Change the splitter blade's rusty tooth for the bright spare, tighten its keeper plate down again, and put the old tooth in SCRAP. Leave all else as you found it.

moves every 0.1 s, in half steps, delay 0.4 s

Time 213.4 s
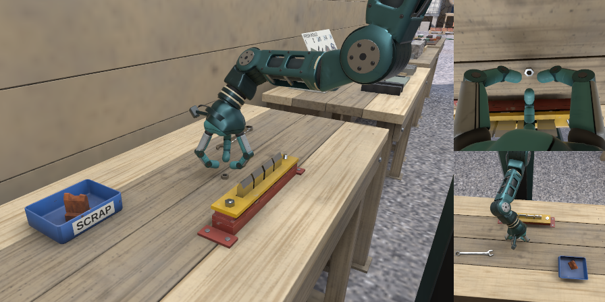C523 R504593437500600500591500542030t500477636i520512636m480512636e566522398

R500528500
R501520502
hold
R500502500
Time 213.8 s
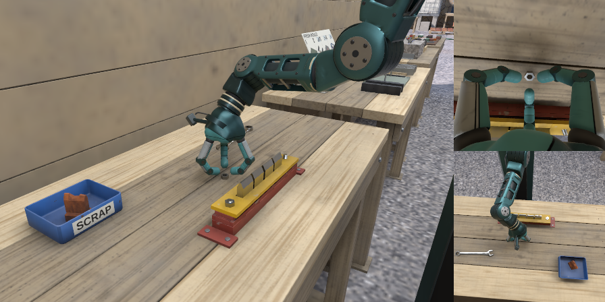C523 R504598436500600500584500555030t500477636i520512636m480512636e563521401

hold
Rt500505500i496498500m504497500
Rm508495500
Rt500505500i496498500m504498500
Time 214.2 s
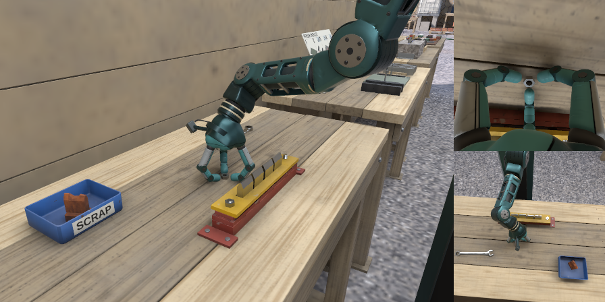C523 R504601436500600500583500556030t500477636i520512636m480512636e562520402

Rt500503500i496498500m504498500
Rt500503500i496498500m503498500
Rt500503500i496498500
Rt500500499i498499499m502499499
Rt500502498i496498497m504498497
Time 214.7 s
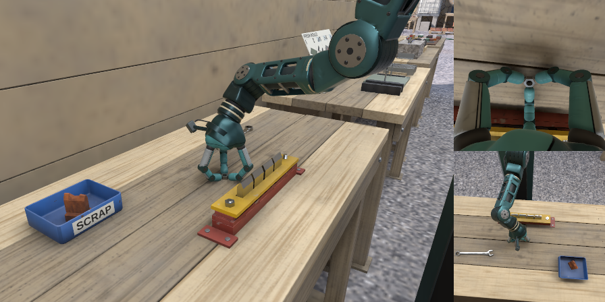C523 R504601436500600500583500556020t500482636i517510636m485509636e562520402

Rt500503497i495497496m506497496
Rt500503498
Rt500504498i495497497
Rt500503499
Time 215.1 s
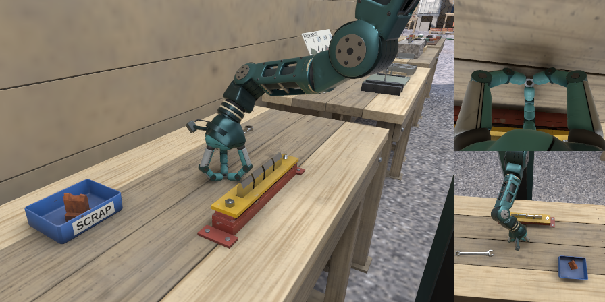C523 R504601436500600500583500556015t500484636i514508637m487508637e562520402

hold
hold
R500496500
R500492500
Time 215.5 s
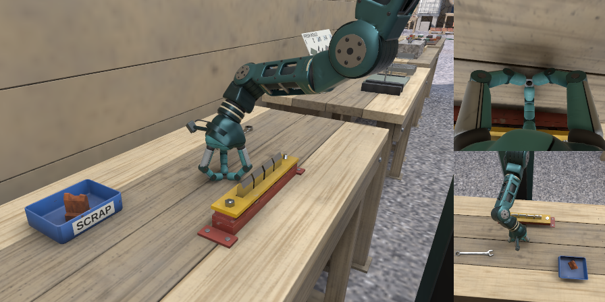C523 R504601436500600500583500556013t500485635i513507635m488507635e562520402

R500486500
R500482500
R500474500
R503464501
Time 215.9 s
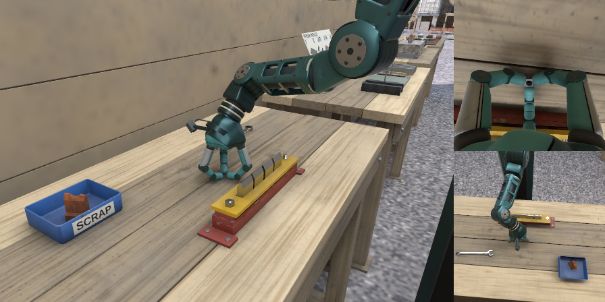C523 R504601436500600500583500556013t500485635i513507635m488507635e562520402

R514452502502508499500
R529446503500520500500
R551444503500534500500
R568444505499546498500
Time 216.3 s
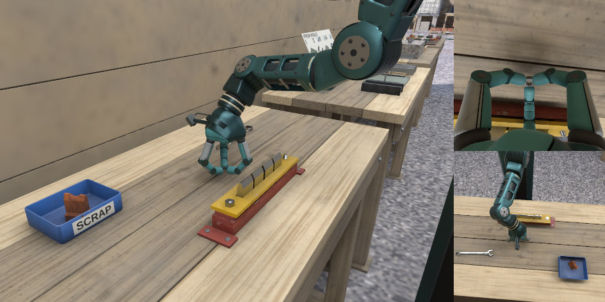C523 R504596436500600500583500556013t500485635i513507635m488507635e563521401

R574456504499554498500
R571470506500558500500
R566484506500556500500
R559494505501550497500
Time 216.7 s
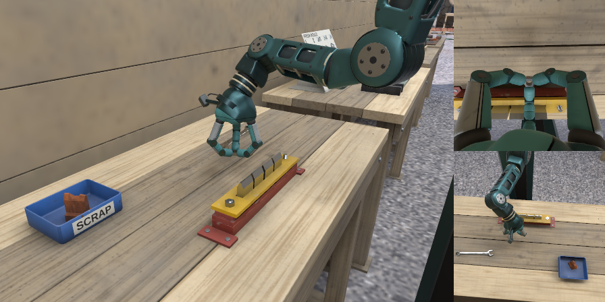C523 R512584437500600500592500540013t500485635i513507635m488507635e570523396

R556504505501544497500
R555510505502538499500
R547514505500532500500
R539516505500526500500
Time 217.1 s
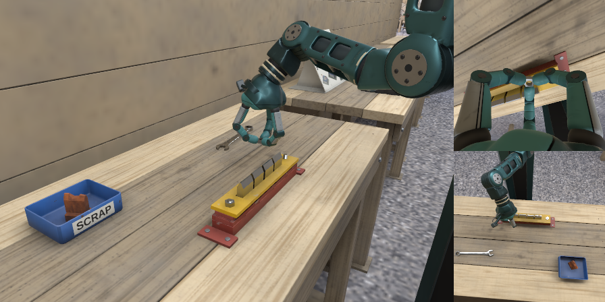C523 R527579438499600500600501500013t500485635i513507635m488507635e579524385

R524520503502516499500
R513520500501508497500
R504512500
hold
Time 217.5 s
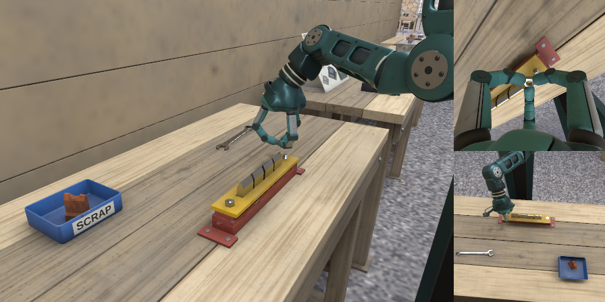C523 R537581439500600499596500474013t500485635i513507635m488507635e584524376

hold
hold
hold
R501506502t500504498i495496497m505496497
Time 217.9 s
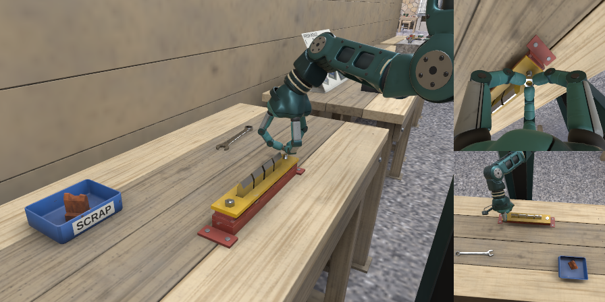C523 R540584440500600500595499468013t500485635i513507635m488507635e584523374

R501514502501498502500i495496497m505496497
R501516502i495496497m505496497
R500516500i495496497m505496496
R498512501
R500510500
hold
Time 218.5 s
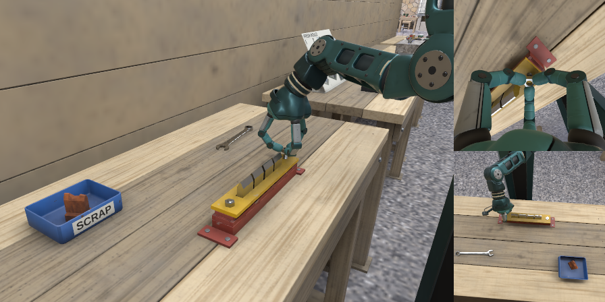C523 R540586440500600500595500469013t500485635i513507636m488507636e584523374

hold
R499502503500536500500t500502498i496497497m504497497
R498502501500566500500t500501499i499499499m502499499
R498502501500556500500t500499500i501500500m500500501
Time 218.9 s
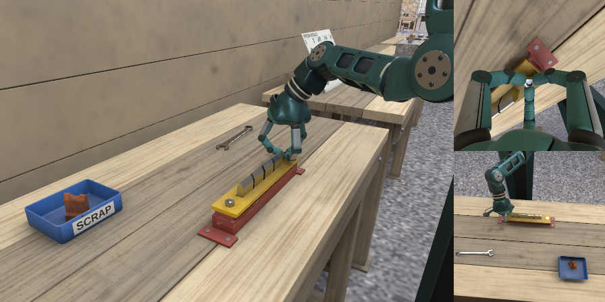C523 R540588440500600500595500469013t500485635i513507636m488507636e584523374

R498502501500522500500t500499500i501501500m499501500
R500502500500472500500t500498500i502501500m498501500
R500502500500430500500t500497500i502501500m498501499
R499500503500406500500t500496500i504502500m497502500
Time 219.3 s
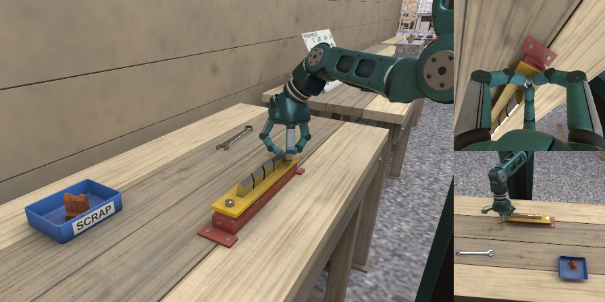C523 R540588440500600500583500444013t500485635i513508635m487507635e586523373

R499500503500396500500t500500501i500500501m500500501
R501498502500394500500i499499500m501499500
R500498500500394500500t500500501i500500501m500500501
R500500500500420500500t500500501i499500500m501500500
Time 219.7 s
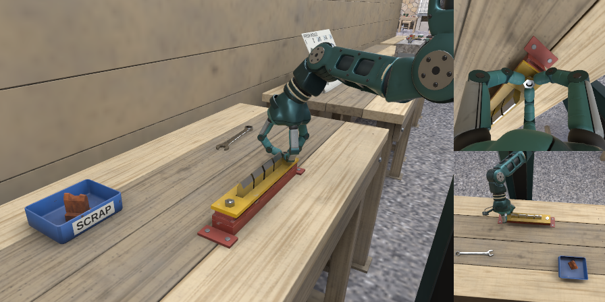C523 R540588440500600500595500468019t500482635i515509636m485509636e585523374

R498500501498460501500t500502499i497498499m503498499
R500500500498518501500t500503500i498499500m502499500
R500500500500570500500t500502499i498499499m502499499
R502500499499600498500t500502499i497498498m505497497
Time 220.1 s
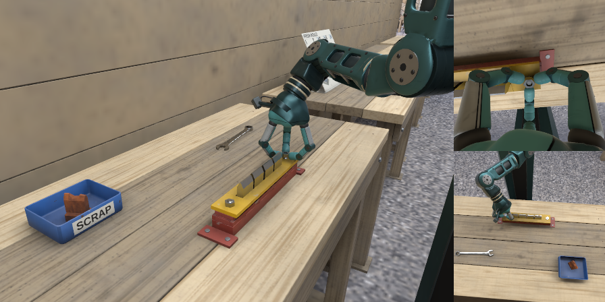C523 R540588440500600501591500542019t500482636i515509636m485509636e580524384

R500500500500606500500t500504497i495497496m507496495
R500500500500604500500
R500500500500598500500t500505498i494497497
R498498501501580502500t500502499i497498498m503498498
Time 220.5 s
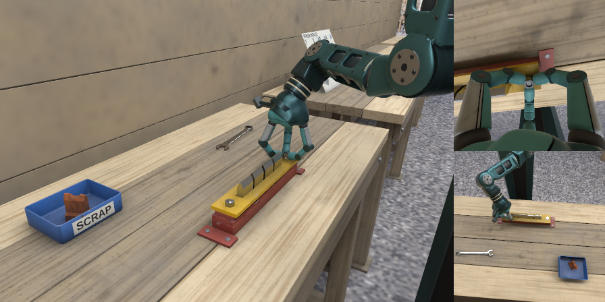C523 R540588440500600500598500520016t500484636i514508636m486508636e580524383

R498498501503546501500t500499500i500500501m500500501
R500498500502502499500i501501500m499500500
R500500500500452500500t500498500i502501500m499501500
R498500501500418500500t500498499i502501499m498501499
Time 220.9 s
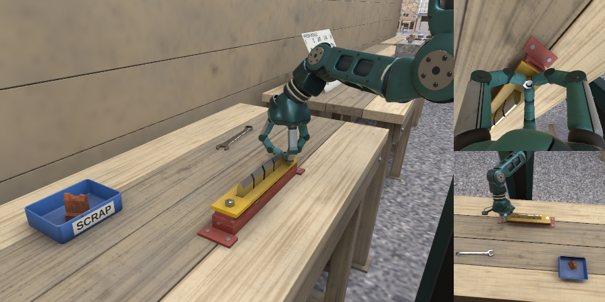C523 R540589440500600499586499449013t500485635i512507635m487507635e585523374

R498500501500402500500t500497500i503502500m497502500
R498500501500394500500t500500501i501501501m500500501
R500500500500392500500t500503500i498499500m503498499
R500500500498402501500t500503501i499499501m502499500
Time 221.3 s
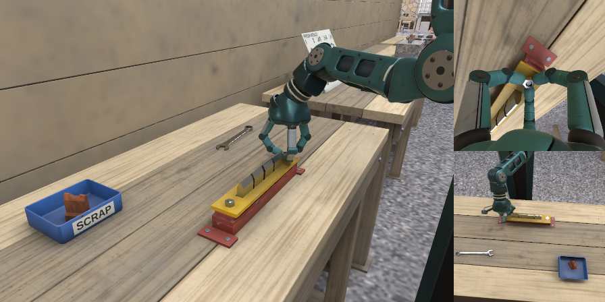C523 R540588440500600500591500459017t500483636i514508635m486508636e585523373

R501500502498436501500t500501500i499499500m502499499
R501500502500470500500t500502499i497498498m503498498
R500500500t500503498i495497497m505497497
Rt500501499i498499498m503499498
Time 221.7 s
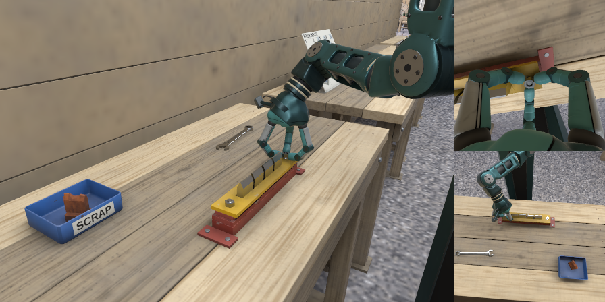C523 R540588440500600501594500533017t500483636i515509636m485508636e580524382

Rt500502500i499499500
Rt500502499i498499499m503498498
R500500500499510498500t500503499i497498499m504498498
R500500500499548498500
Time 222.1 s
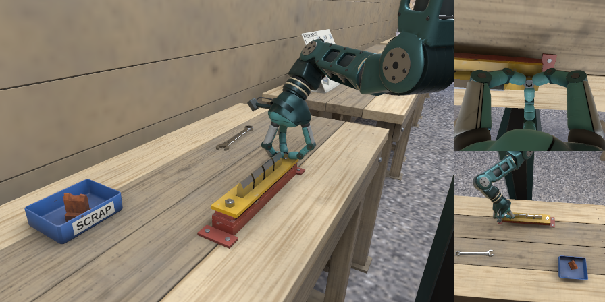C523 R540588440499600501585500552014t500484635i513507635m487508636e578524387

R500500500500586500500t500502499i498499499
R500500500501604502500m503498498
R500500500501606502500
R500500500500602500500
